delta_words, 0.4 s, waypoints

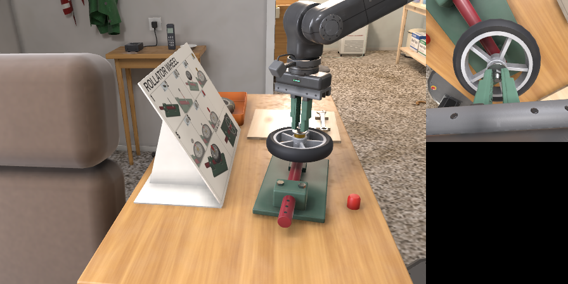R 184 331 826, 0 100 0, -73 0 68, 12. Camera 457, -1 41 91, 100 4 0

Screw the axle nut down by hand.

R left 1 cw 49 close 12
